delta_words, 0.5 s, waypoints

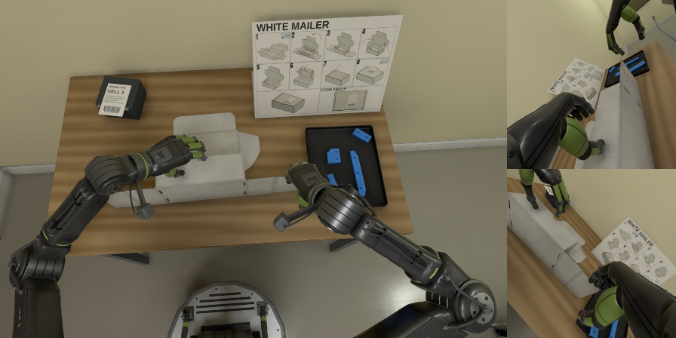R 106 744 221, 0 100 -1, -32 1 95, 55, tips 15 12 125, 21 82 126, 4 82 125, -12 83 121, -28 84 109. L -159 758 301, 21 95 22, -80 30 -52, 53, tips 17 -14 124, 21 -82 126, 4 -82 125, -13 -83 122, -27 -84 109. Base. Camera 938, 0 93 36, 100 0 0

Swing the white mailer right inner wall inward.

R right 2 down 84 near 17 tipnear 1 open 1t500500500i500500500m500500500r500500500l500500500 L right 1 down 7 tipaway 0 open 9t501509501i500500500m500500500r500499500 B500500500
